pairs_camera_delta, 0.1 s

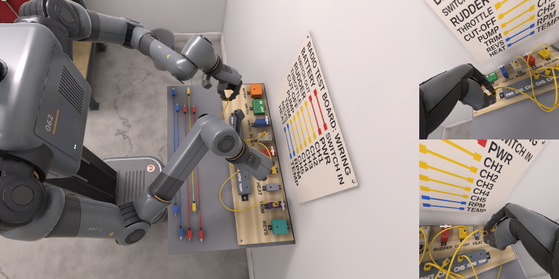R 148 83 710, 13 29 95, 86 45 -26, 0, tips 15 38 123, 24 58 125, 6 45 63, -14 43 57. L 62 -153 821, -6 50 86, -97 18 -18, 0, tips 18 -36 124, 24 -58 125, 6 -45 63, -14 -43 56. Base. Camera 850, 5 -38 -92

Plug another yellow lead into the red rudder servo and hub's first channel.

R: position x=+29 y=-25 z=+16 rotation rx=+8.5 ry=+3.4 rz=+1.8 thumb thumb_x=+7 thumb_y=+25 thumb_z=-11 index index_x=-2 index_y=-25 index_z=-12 middle middle_x=+0 middle_y=+0 middle_z=+0 ring ring_x=+0 ring_y=+0 ring_z=+0 | L: position x=+23 y=+23 z=-1 rotation rx=-8.5 ry=+0.5 rz=-0.1 thumb thumb_x=+4 thumb_y=-20 thumb_z=-8 index index_x=-2 index_y=+20 index_z=-9 middle middle_x=+0 middle_y=+0 middle_z=+0 ring ring_x=+0 ring_y=+0 ring_z=+0 | base forward=+0 left=+0 turn_left=+0.0
